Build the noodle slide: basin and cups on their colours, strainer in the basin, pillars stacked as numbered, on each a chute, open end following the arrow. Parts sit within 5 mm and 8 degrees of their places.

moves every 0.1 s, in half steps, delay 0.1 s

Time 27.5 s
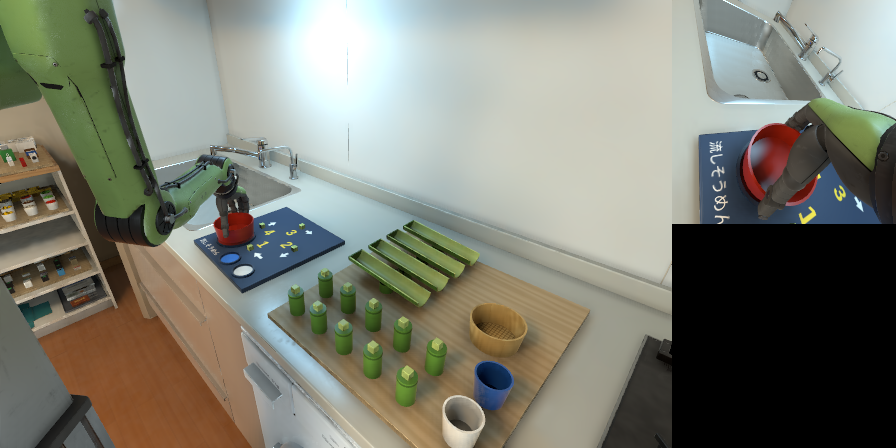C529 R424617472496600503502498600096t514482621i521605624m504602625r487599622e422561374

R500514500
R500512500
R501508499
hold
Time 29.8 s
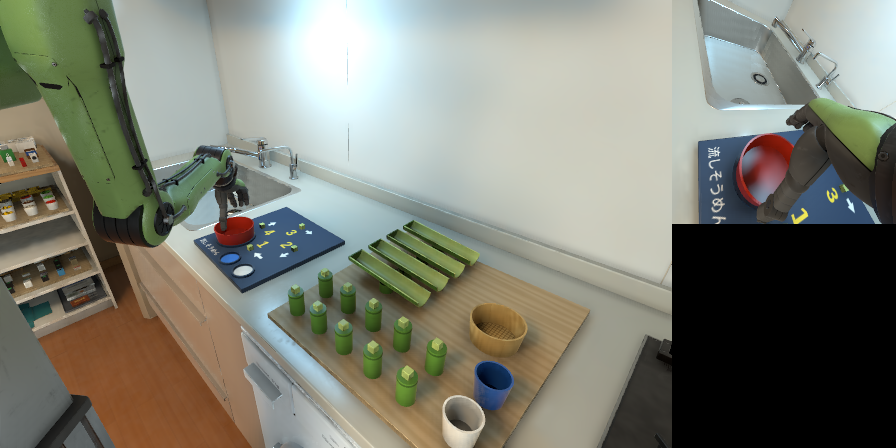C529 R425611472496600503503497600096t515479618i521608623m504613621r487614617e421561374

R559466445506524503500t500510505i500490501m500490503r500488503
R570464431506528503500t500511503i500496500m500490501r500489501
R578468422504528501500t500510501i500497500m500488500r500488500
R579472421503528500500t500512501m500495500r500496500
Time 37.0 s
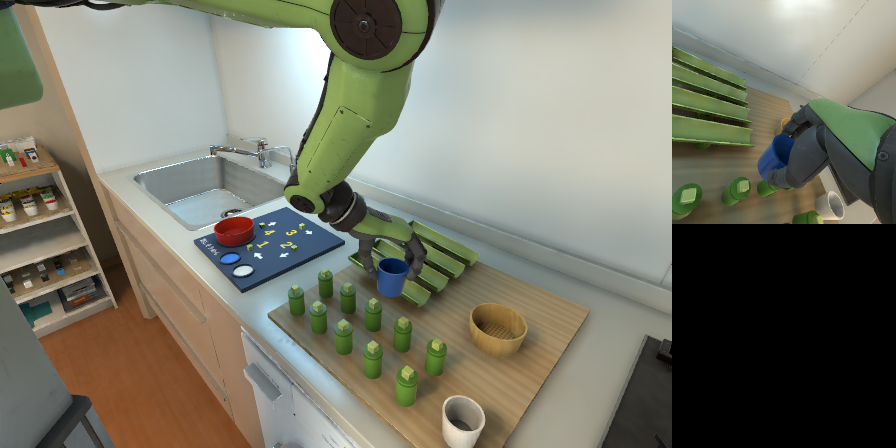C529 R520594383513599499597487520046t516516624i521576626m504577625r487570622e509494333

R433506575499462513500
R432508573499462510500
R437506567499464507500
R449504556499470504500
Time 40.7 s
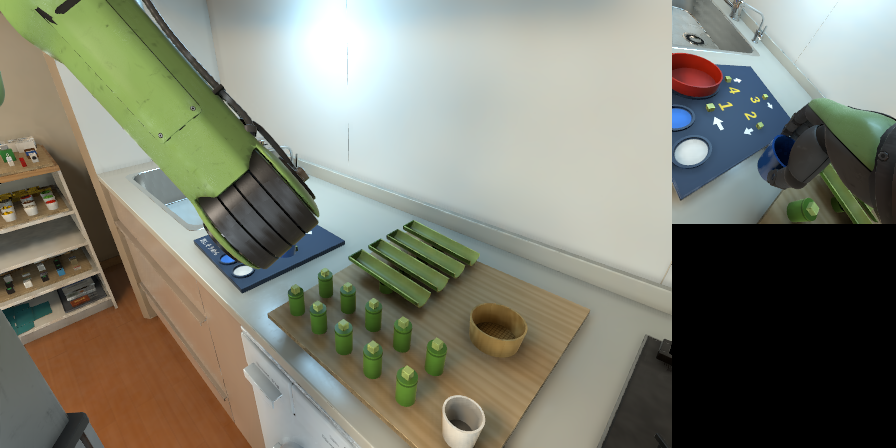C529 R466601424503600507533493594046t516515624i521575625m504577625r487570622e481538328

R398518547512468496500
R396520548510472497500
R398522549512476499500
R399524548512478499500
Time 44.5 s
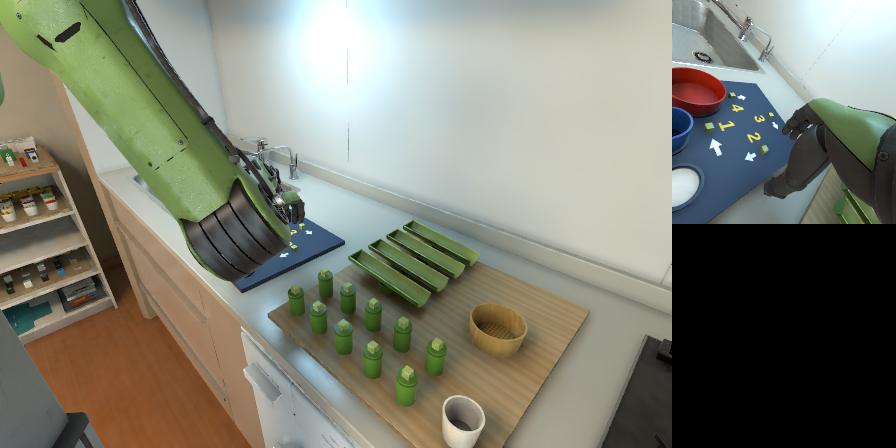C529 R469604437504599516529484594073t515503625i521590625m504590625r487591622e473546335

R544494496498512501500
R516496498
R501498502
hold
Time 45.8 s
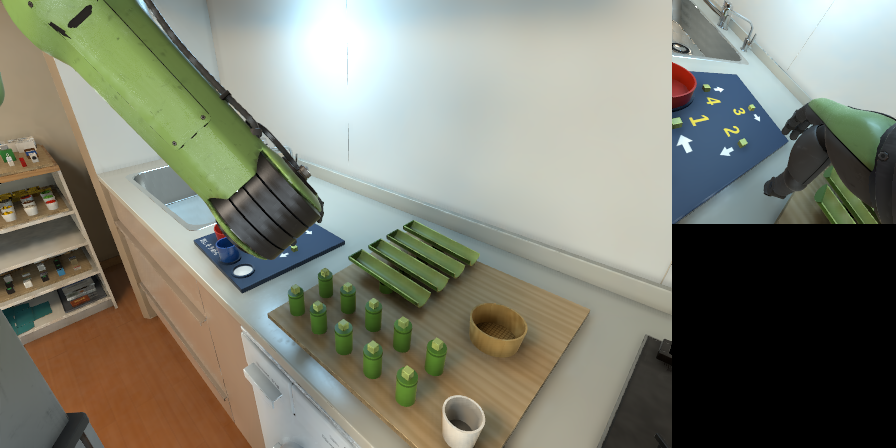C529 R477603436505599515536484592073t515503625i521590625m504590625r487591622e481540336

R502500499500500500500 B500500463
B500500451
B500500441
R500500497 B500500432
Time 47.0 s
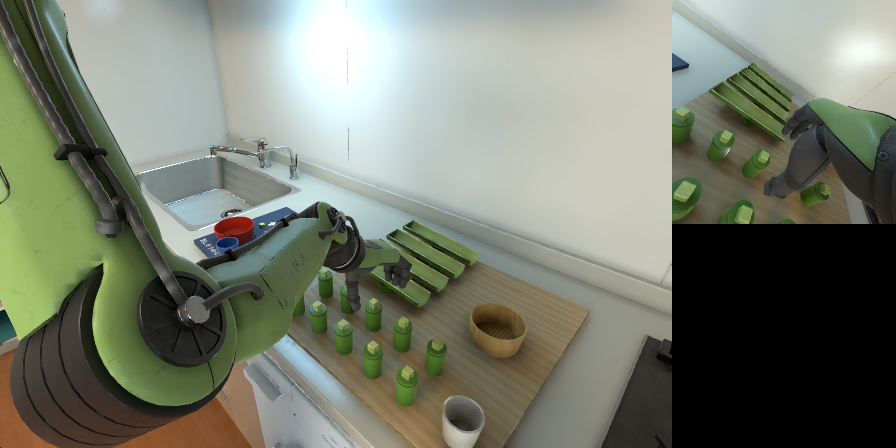C529 R515603375512599510577485561073t515503625i521590625m504590625r487591622e468540286

B500500449
B501500461
R499500504 B501500472
B500500485
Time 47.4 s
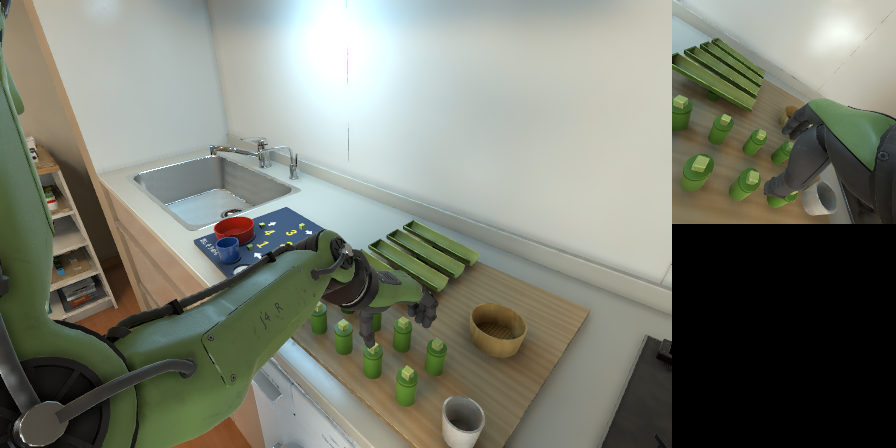C529 R520603354513599508586484549073t515503625i521590625m504590625r487591622e460540274

R501500506
hold
hold
hold
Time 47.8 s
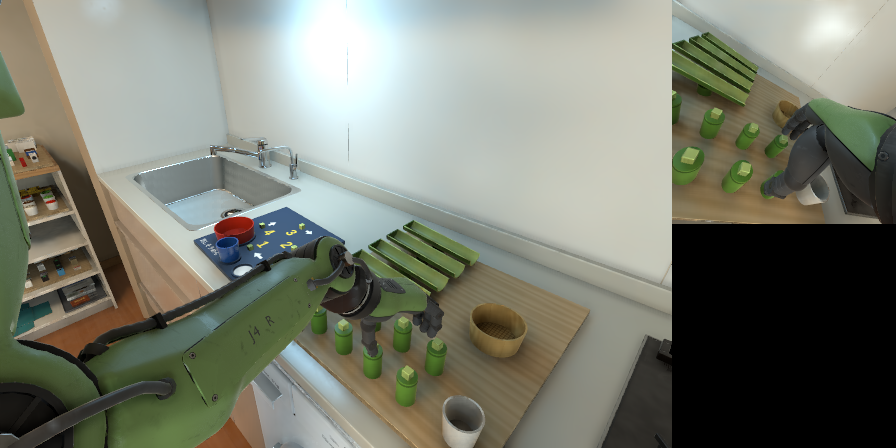C529 R520603351513599508587484546073t515503625i521590625m504590625r487591622e458540273

R503500497
R517500481500506500500
R536502461500512500500
R553502441498520501500
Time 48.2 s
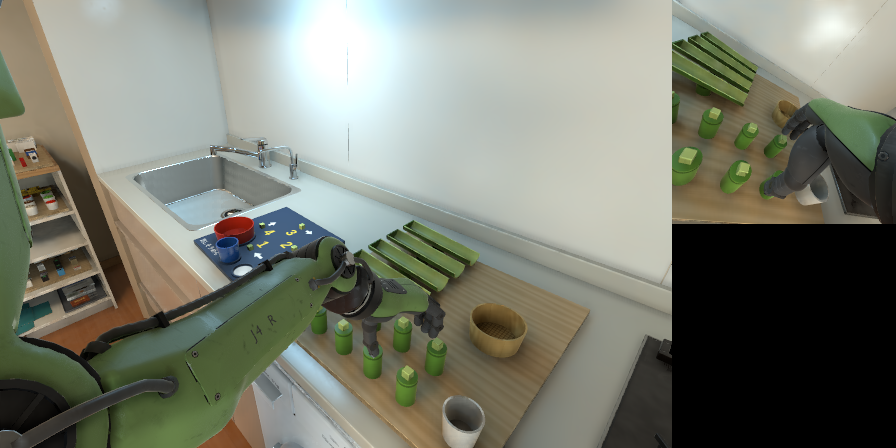C529 R522603350514599508588484545073t515503625i521590625m504590625r487591622e459539272

R564504429498524500500
R571504425498526500500
R566510429498524500500
R549524450500520500500
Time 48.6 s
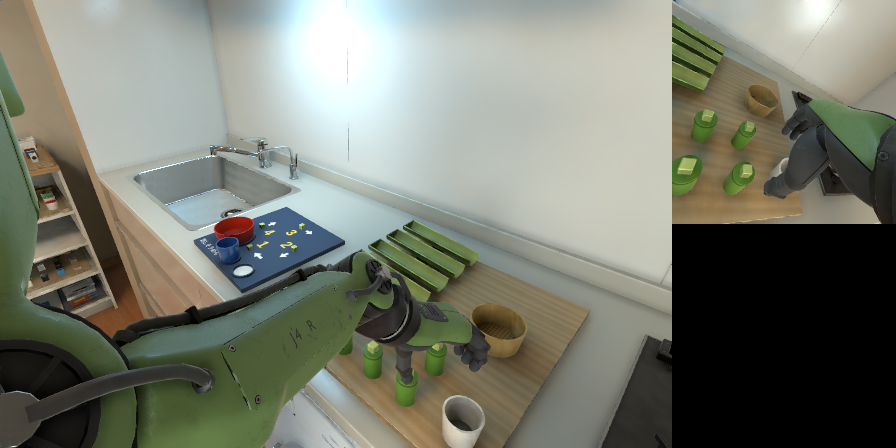C529 R534604337514599505594485531073t515503625i521590625m504590625r487591622e467531269

R529538472500516502500
R513528491
R504510499
hold
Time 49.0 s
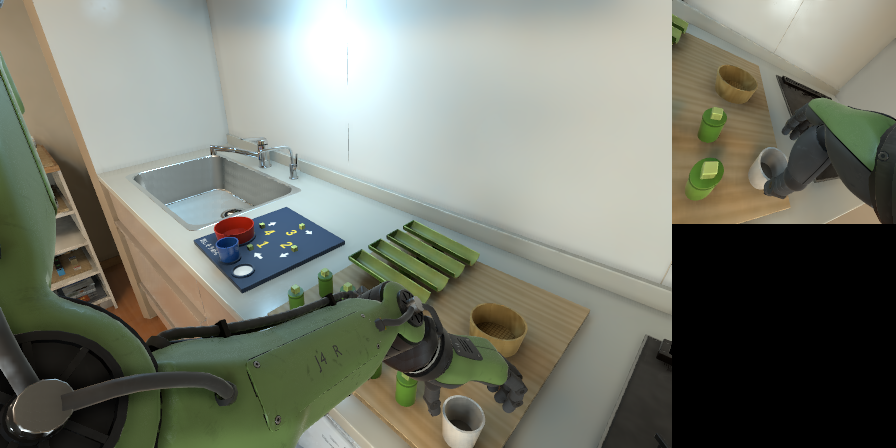C529 R541610329513599503597486520073t515503625i521590625m504590625r487591622e467533271

hold
hold
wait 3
R498522500500500502500t500504500i500495500m500495500r500495500
R496544499499498504500
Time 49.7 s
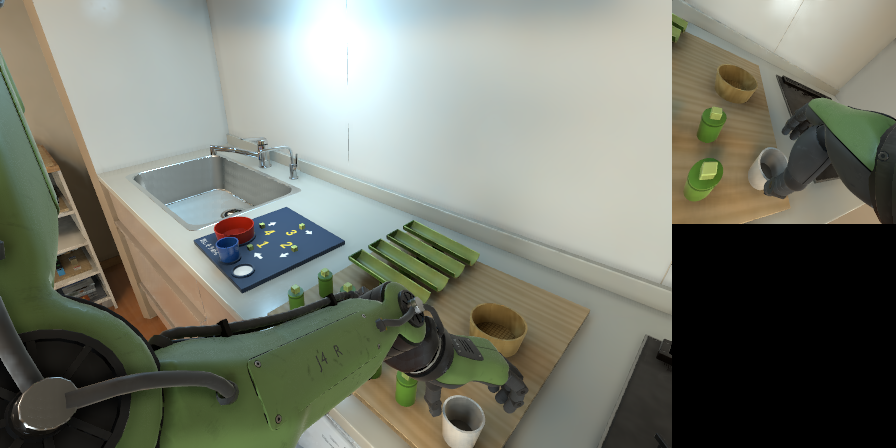C529 R541610329514599503597486521073t515503625i521590625m504590625r487591622e467533271

R496548499t500504500i500495500m500495500
R500534500t500504500i500495500m500495500r500495500
R500518500t500504500i500495500m500495500r500495500
R500506500t500504500i500495500m500495500r500495500
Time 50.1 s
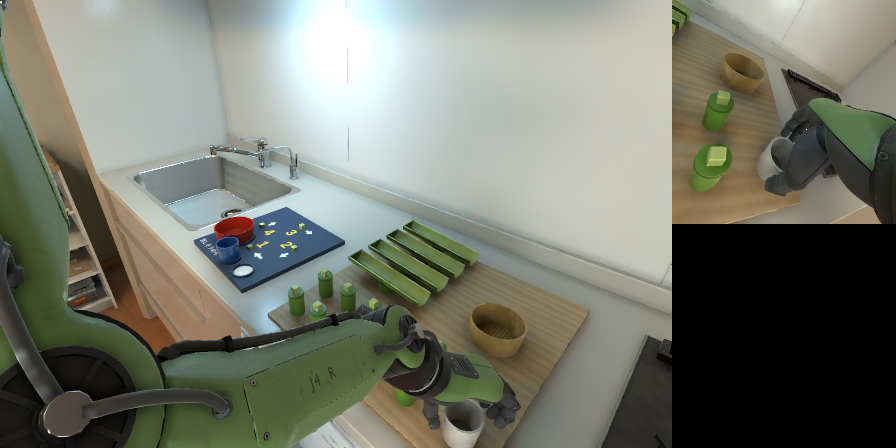C529 R540618329512599502597488522063t515507625i521585625m504585625r487585622e464539276

R500502500500500500500t500504500i500495500m500495500r500495500
Rt500504500i500495500m500495500r500495500
Rt500504500i500495500m500495500r500495500
Rt500504500i500495500m500495500r500495500
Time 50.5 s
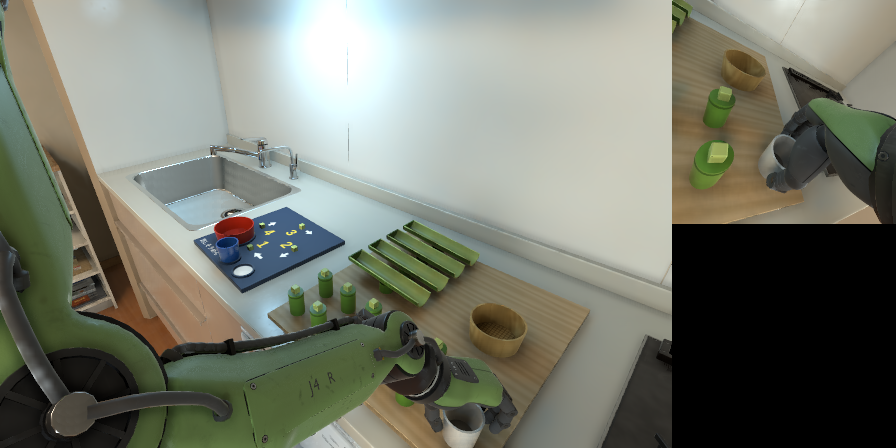C529 R540619329512599502597488522051t515512625i521578625m504578625r487579622e464540276

Rt500499500i500495500m500499500r500495500
Rt500504500i500498500m500499500r500495500
Rt500512499i500496499m500498499
Rt501519497i500493498m500496498
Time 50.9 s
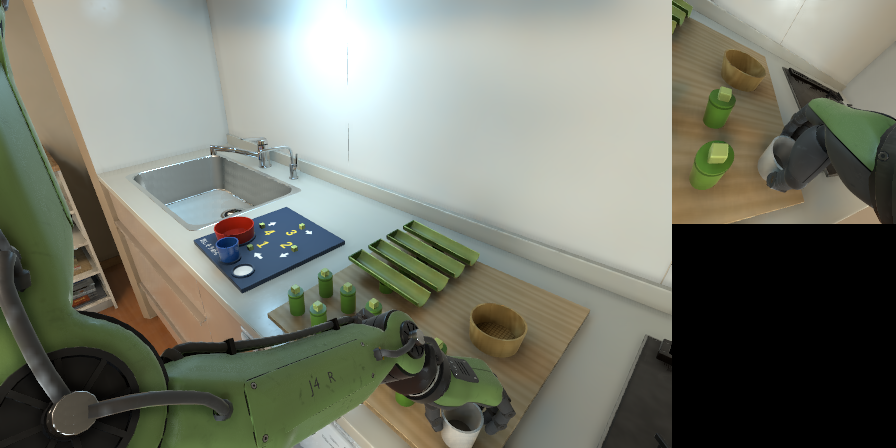C529 R540619329512599502597488522049t515512625i521575626m504576626r487573622e464540276

Rt501518497i500492498m500495498
Rt501518497i500489498m500492498r500498500
hold
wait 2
R500496500
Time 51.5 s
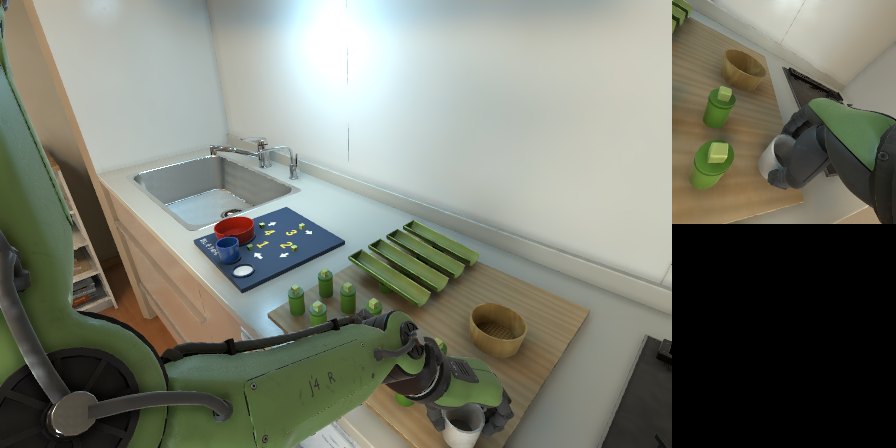C529 R540620329512599502597488522045t515516624i522575625m504576625r487569622e464540276

R500490500
R498474500500500498500
R498456501
R495434505499498496500
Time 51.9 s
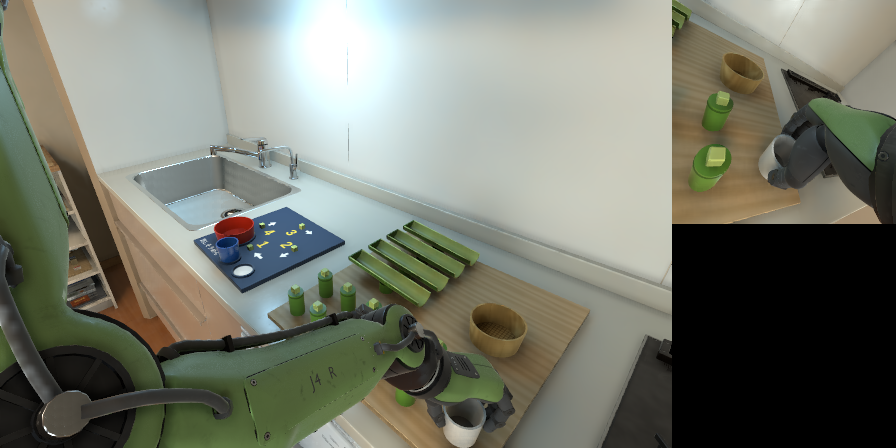C529 R540616329512599503597487522045t515516624i522575625m504576625r487569622e465538275

R487420509497496495500
R466422531499492498500
R443440556502488500500
R427466573501482502500
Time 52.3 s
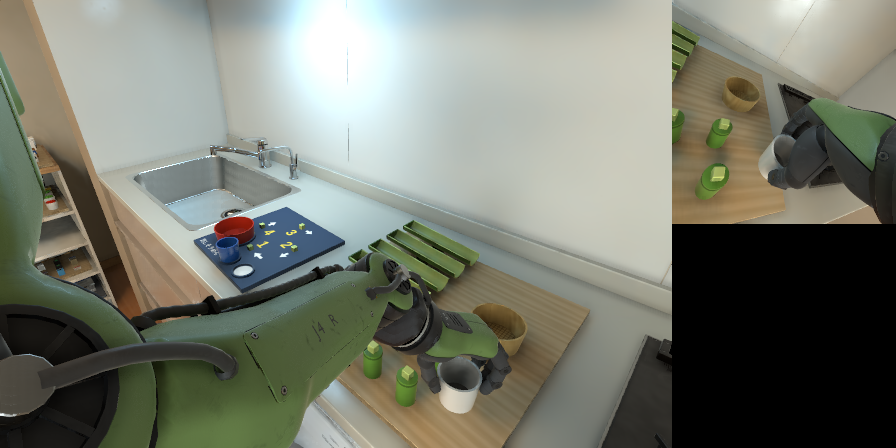C529 R536601333515599502596485525045t515516624i522575625m504576625r487569622e470528267

R419484579501478502500
R417494583501476504500
R418496585500474502500
R418498585500474502500
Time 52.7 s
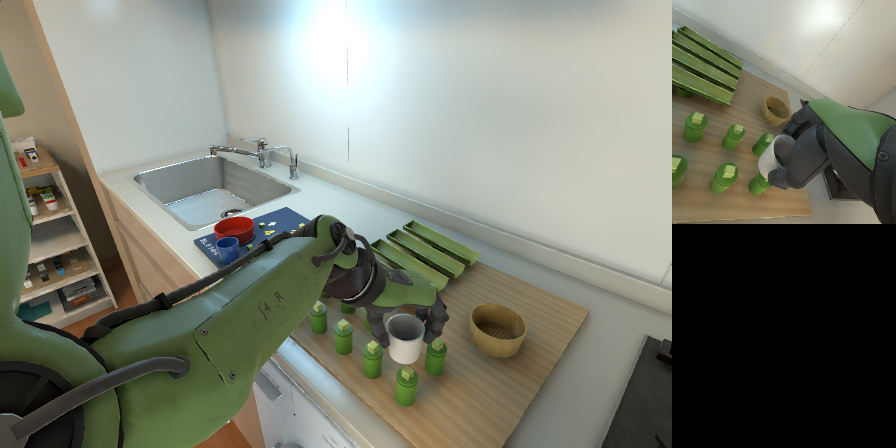C529 R520597350512599505591487540045t515516624i522575625m504576625r487569622e463535270

R418498583500474502500
R417498583501472502500
R415498582502472500500
R417498583502472500500
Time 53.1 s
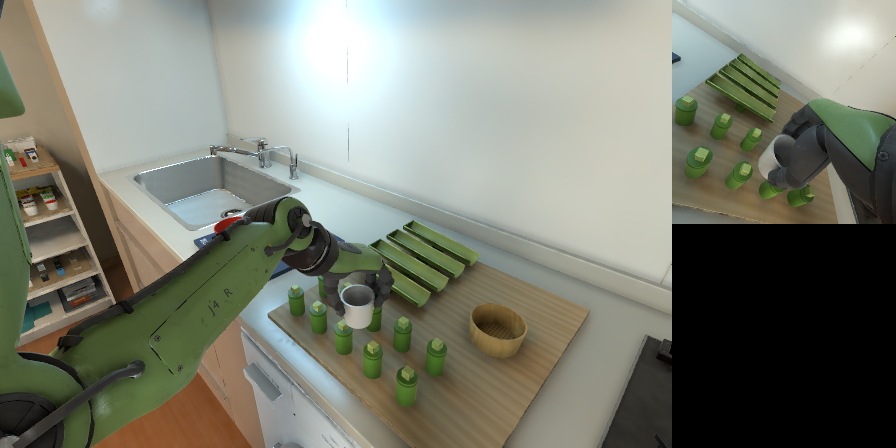C529 R504597367510599507582487556045t515516624i522575625m504576625r487569622e448549281

R419498581500474500500
R429498572500476502500
R441498558500482500500
R465498535502488500500
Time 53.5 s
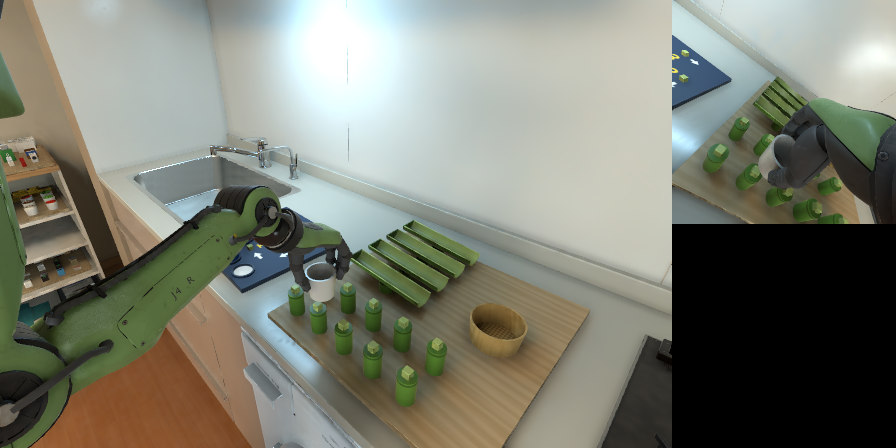C529 R489596382509599509570488570045t515516624i522575625m504576625r487569622e431558296

hold
hold
hold
R498500500
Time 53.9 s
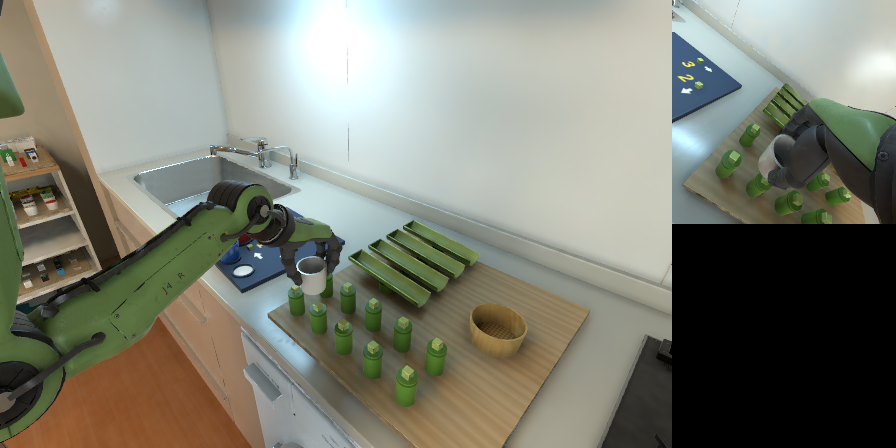C529 R486596385509599510568487572045t515516624i522575625m504576625r487569622e426560301

hold
R496500499
hold
hold
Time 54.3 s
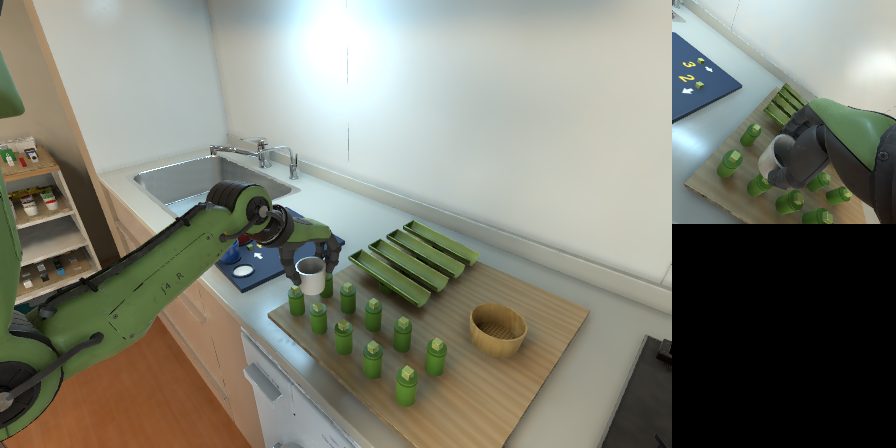C529 R485596385508599510568487572045t515516624i522575625m504576625r487569622e426560301

hold
B500500503
B500500513
B500500529
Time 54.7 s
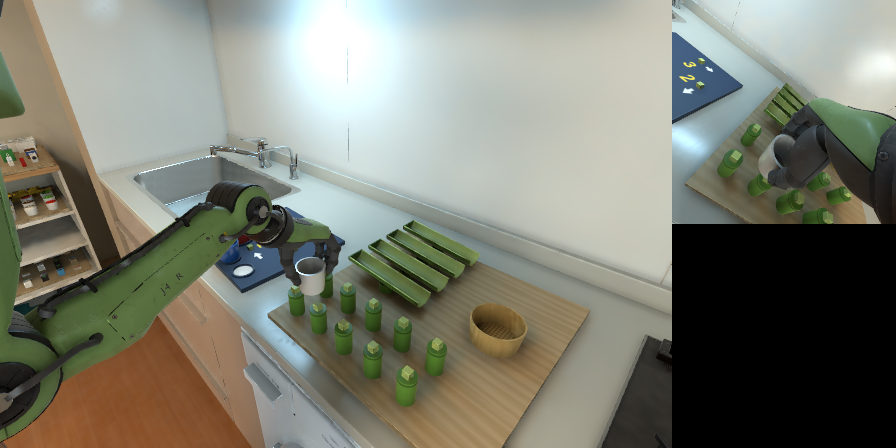C529 R485596385508599510568487572045t515516624i522575625m504576625r487569622e426560301

R500500502 B500500545
B500500557
R499500504 B500500566
B500500573
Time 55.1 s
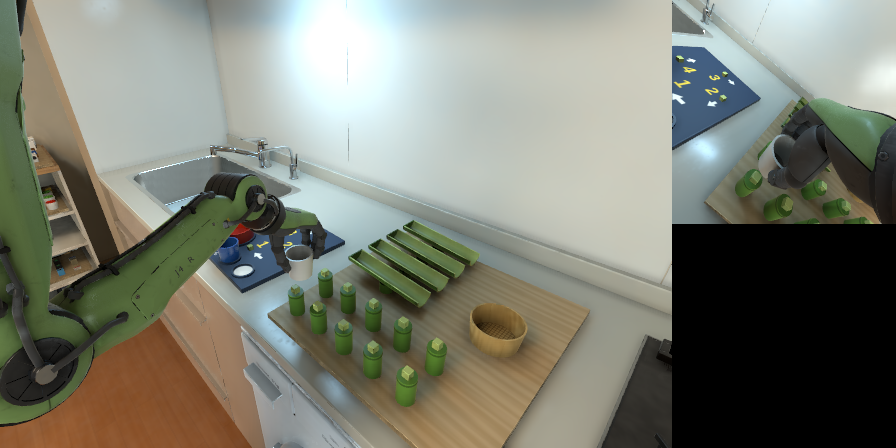C529 R477596398507599511557487581045t515516624i522575625m504576625r487569622e429560306

B500500577
Rt502517497i498489498m501493499 B500500576
B500500572
B500500565
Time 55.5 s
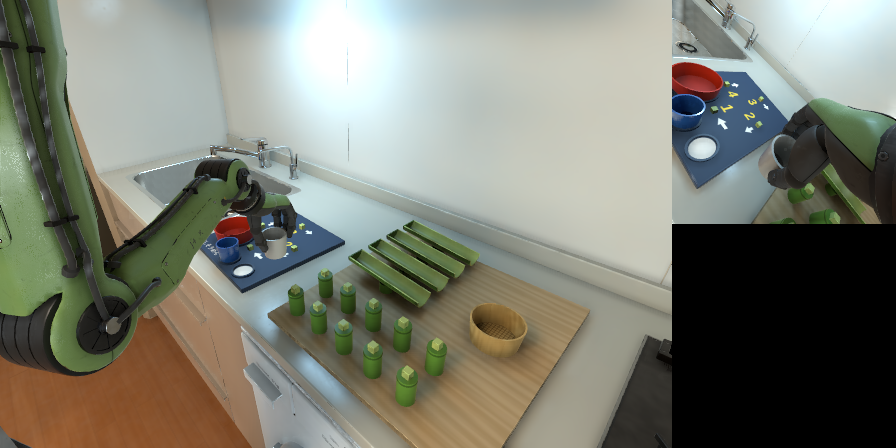C529 R461596417504599512539487591045t516515624i521575625m504576625r487569622e434560316

B500500555
B500500543
B500500528
R501500499 B500500513
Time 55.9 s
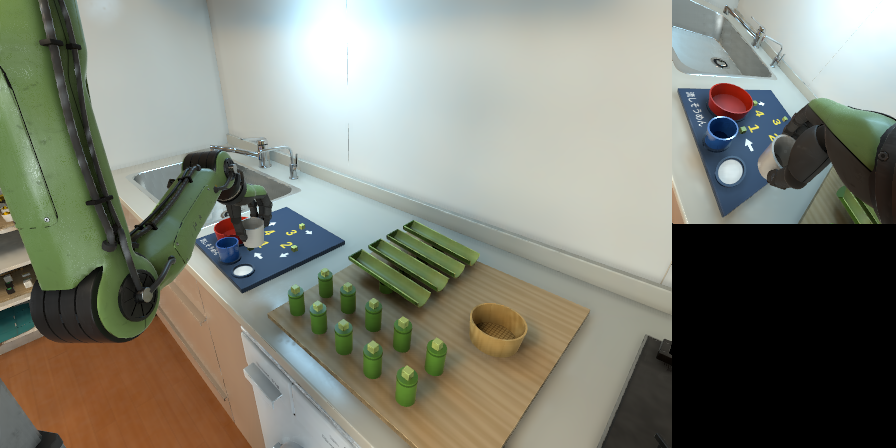C529 R448596428502599513525487596045t516515624i520575625m504576625r487569622e437560324

hold
hold
hold
R500498500t500518497
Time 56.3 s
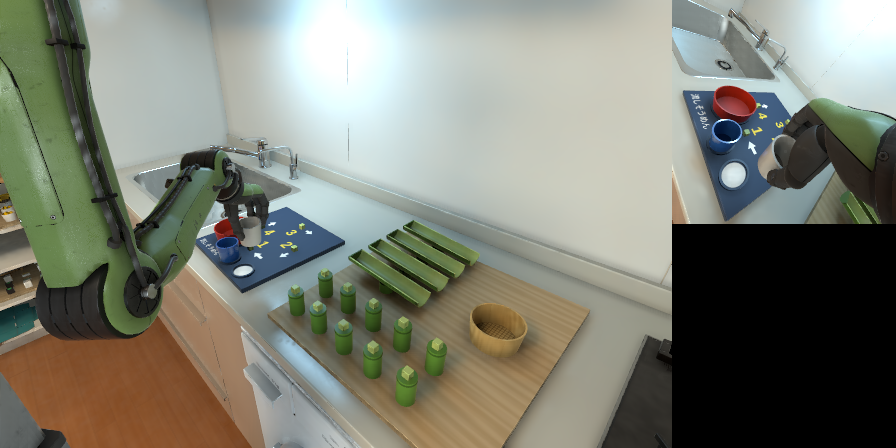C529 R448596428502599513524487596045t516515624i520575625m504576625r487569622e437560326

hold
hold
hold
R486518503500496500500
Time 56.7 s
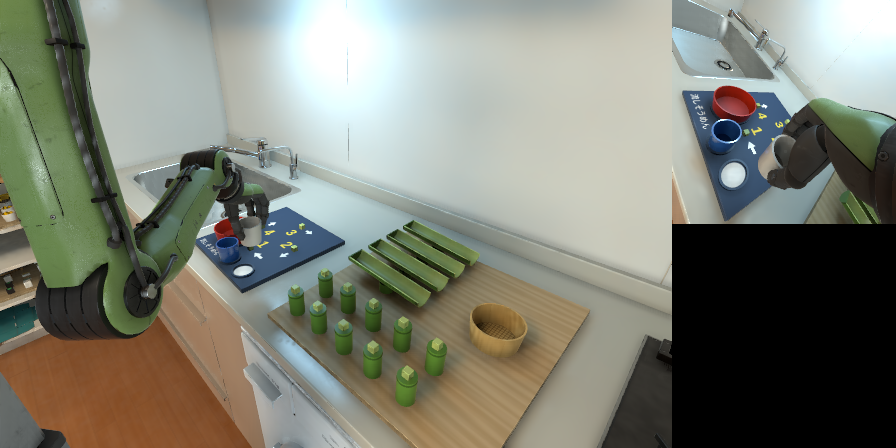C529 R448596428502599513524487596045t516515624i520575625m504576625r487569622e437560326

R473540505499490499500
R465560508497488497500
R465570508498486496500
R469568507498488496500
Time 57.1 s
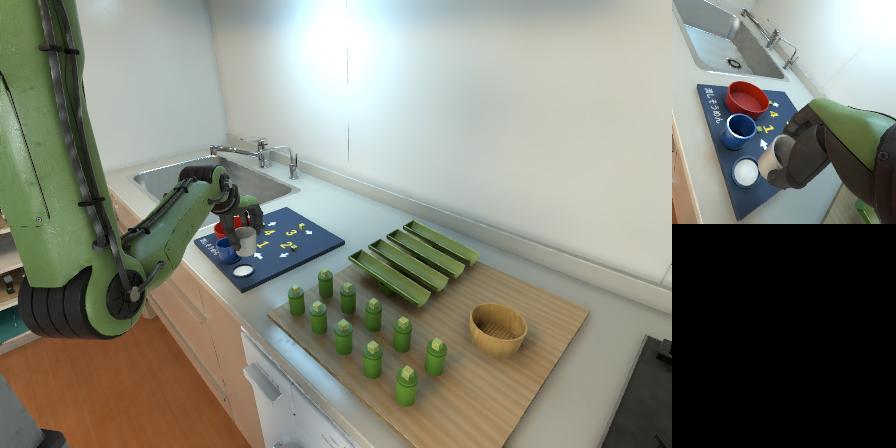C529 R443605429503599512517488598045t516515624i520575625m504576625r487569622e432560327

R477558504499492499500
R487532502499496499500
R496512502t499518497i500489499
hold
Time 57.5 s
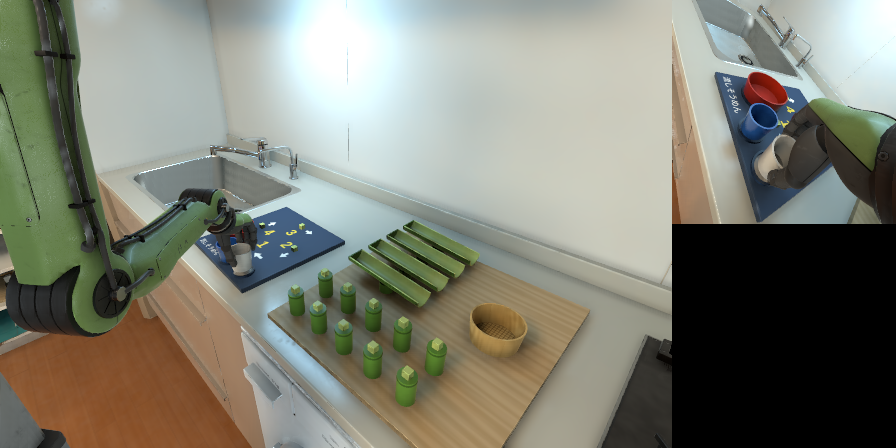C529 R439615430504599511512489599045t516515624i520575625m504576625r487569622e427561329

hold
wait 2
R500498500
R500498503
hold
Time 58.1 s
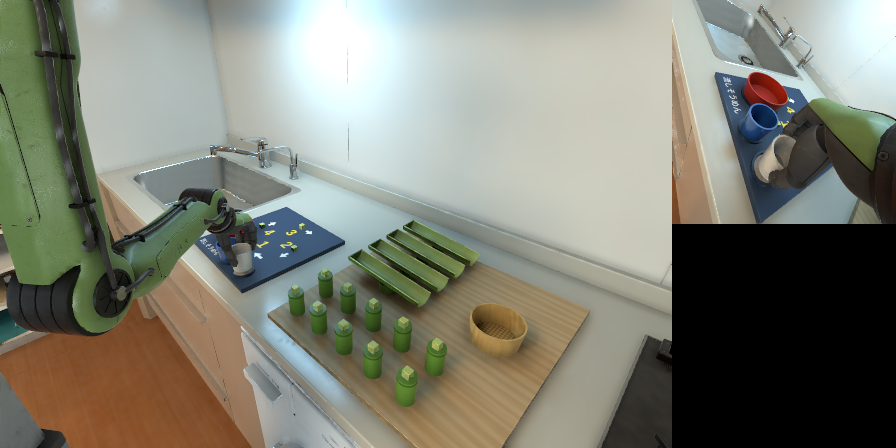C529 R439615430504599511512489599045t514515624i521575626m504576626r487569622e427561329

Rt502518497i500489498
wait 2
R499502499503504503500
R499504499504508507500
R500508497
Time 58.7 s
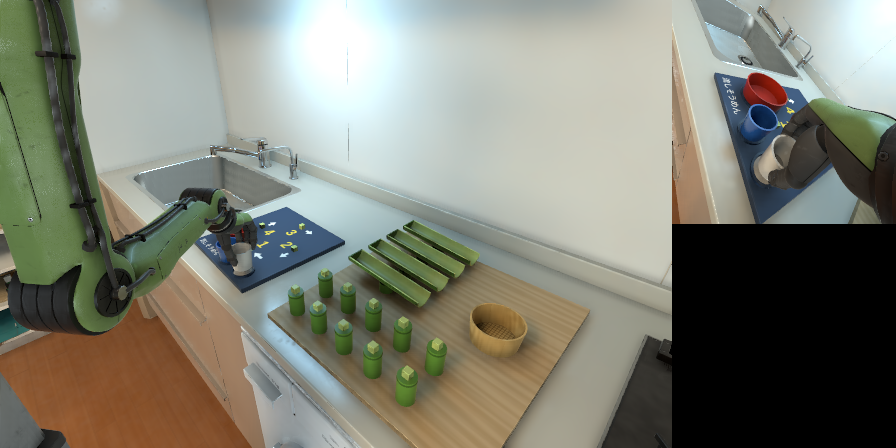C529 R439615431503599511513488598045t515515624i521575626m504576626r487569622e427561329

R500508500
R500512500
R500514500
R500512500
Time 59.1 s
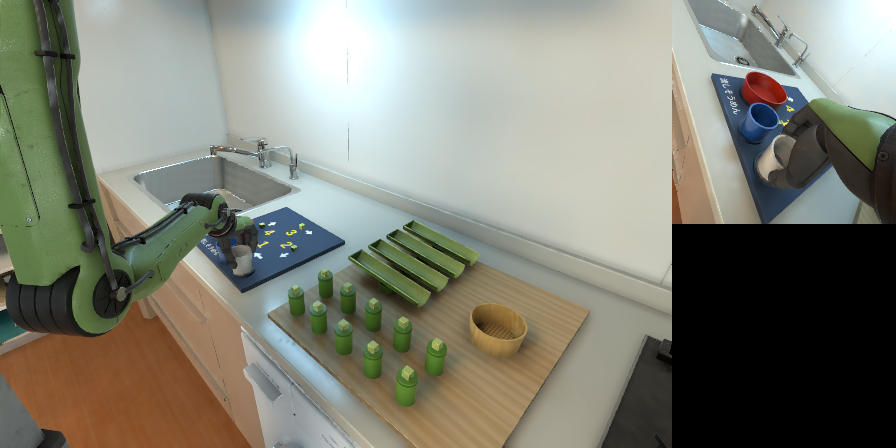C529 R439617430501599513516487598045t515515624i521575626m504576626r487569622e427561329

R500508500
hold
hold
hold
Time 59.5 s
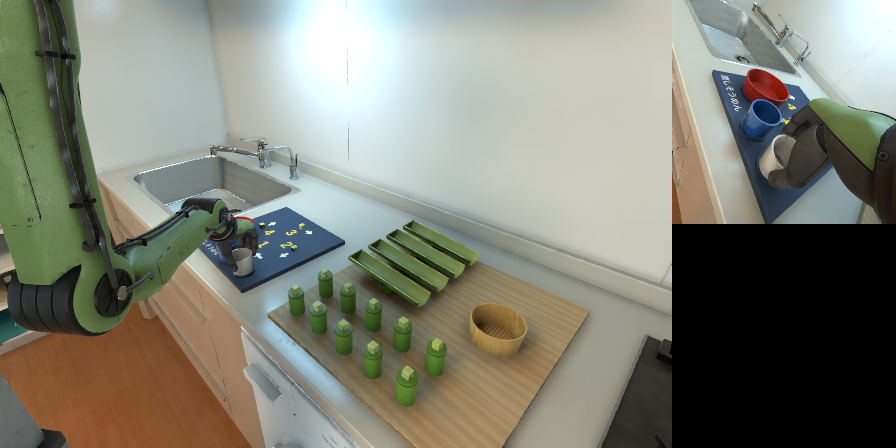C529 R439619430501599513516487598045t515515624i521575626m504576626r487569622e427561329

R500500500t501509499i499494499m500496499
R500498500t500499500i500499500m500499500
Rt500498500i500502500m500502500r500502500
R500496500t500498500i500503500m500503500r500503500
R500480500501502501500t500498500i500504500m500504500r500505500
